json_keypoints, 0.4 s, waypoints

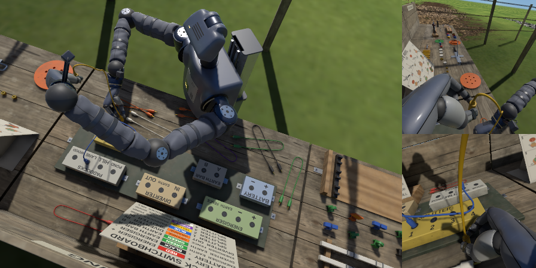R 461 -8 61, -26 71 -65, 94 33 -1, 1, tips 15 36 124, 16 59 125, 7 44 64, -10 41 57, -22 41 51. L 543 4 398, -44 -51 -74, -76 65 0, 3, tips 16 -34 124, 16 -59 126, 7 -45 63, -10 -43 56, -22 -42 50. Base. Camera 393 614 1081, -23 -37 -90, -93 36 9
{"right": {"points": [491.4, -93.6, 139.1, 450.8, -11.4, 61.0, 470.7, -4.5, 60.9], "thumb": [15.0, 35.8, 124.3], "index": [15.8, 59.4, 125.5], "middle": [6.7, 44.3, 64.0], "ring": [-9.7, 41.2, 57.0], "little": [-21.6, 40.7, 51.4]}, "left": {"points": [595.4, 64.8, 487.1, 534.5, 11.1, 398.1, 551.7, -3.6, 398.0], "thumb": [15.7, -34.3, 124.1], "index": [15.6, -59.0, 125.8], "middle": [6.8, -44.8, 63.1], "ring": [-9.9, -43.0, 55.7], "little": [-22.0, -42.1, 50.5]}, "base": [0.0, 0.0, 0.000]}

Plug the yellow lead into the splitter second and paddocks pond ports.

{"right": {"points": [479.6, -89.6, 212.2, 452.4, -4.8, 131.2, 472.6, -1.7, 130.2], "thumb": [17.3, 58.6, 115.4], "index": [20.0, 36.7, 115.6], "middle": [6.7, 45.3, 62.3], "ring": [-10.6, 42.8, 55.4], "little": [-21.5, 41.7, 50.6]}, "left": {"points": [605.5, 121.5, 440.4, 547.4, 57.9, 356.2, 564.8, 47.4, 354.6], "thumb": [17.0, -45.5, 120.6], "index": [17.2, -47.8, 122.1], "middle": [6.8, -44.8, 63.0], "ring": [-10.3, -42.4, 55.9], "little": [-21.5, -41.7, 50.8]}}
